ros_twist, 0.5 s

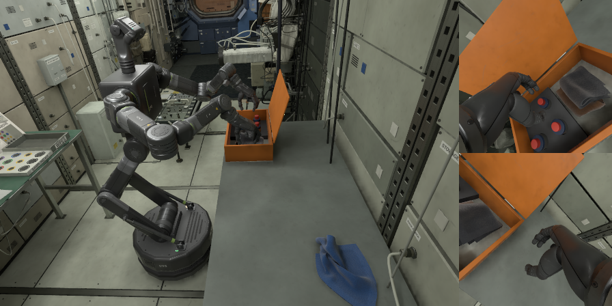R 531 -157 173, 0 0 -100, 98 20 0, 50, tips 15 14 124, 23 79 125, 6 79 125, -10 40 66, -21 39 59. L 532 154 191, 0 0 -100, -98 18 0, 49, tips 15 -15 124, 24 -79 125, 6 -79 125, -10 -40 66, -21 -39 60. Base. Camera 568 -1200 797, -10 83 -55, 99 7 -7

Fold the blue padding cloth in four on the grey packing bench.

right_twist: {linear: {x: -0.001, y: -0.001, z: 0.000}, angular: {x: 0.00, y: 0.00, z: 0.00}}
right_gripper: {position: 0.050}
right_thumb: {thumb_x: 0.000, thumb_y: 0.000, thumb_z: 0.000}
right_index: {index_x: 0.000, index_y: 0.000, index_z: 0.000}
right_middle: {middle_x: 0.000, middle_y: 0.000, middle_z: 0.000}
right_ring: {ring_x: 0.000, ring_y: 0.000, ring_z: 0.000}
right_little: {little_x: 0.000, little_y: 0.000, little_z: 0.000}
left_twist: {linear: {x: 0.000, y: -0.001, z: 0.000}, angular: {x: 0.00, y: 0.00, z: 0.00}}
left_gripper: {position: 0.050}
left_thumb: {thumb_x: 0.000, thumb_y: 0.000, thumb_z: 0.000}
left_index: {index_x: 0.000, index_y: 0.000, index_z: 0.000}
left_middle: {middle_x: 0.000, middle_y: 0.000, middle_z: 0.000}
left_ring: {ring_x: 0.000, ring_y: 0.000, ring_z: 0.000}
left_little: {little_x: 0.000, little_y: 0.000, little_z: 0.000}
cmd_vel: {linear: {x: 0.025, y: -0.148}, angular: {z: 0.000}}
